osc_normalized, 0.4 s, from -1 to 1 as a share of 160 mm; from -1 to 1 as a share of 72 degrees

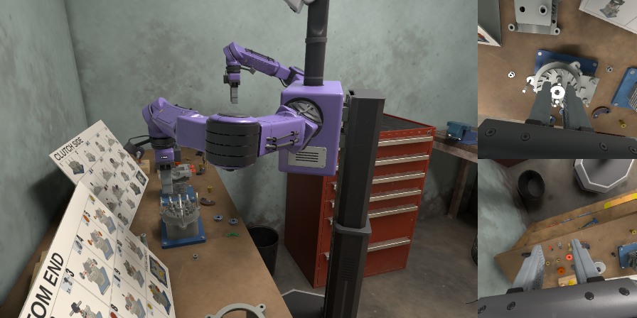R 419 -330 318, 0 0 -100, -39 92 0, 42. L 424 316 168, 1 0 -100, 53 -85 0, 21. Base. Camera 1 1001 534, 27 -90 -34, -96 -28 -1

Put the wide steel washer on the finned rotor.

[0.000, 0.000, 0.000, 0.000, 0.000, 0.000, 0.11, -0.085, -0.078, 0.002, 0.005, -0.002, -0.007, 0.99, 0.000, 0.000, 0.000]
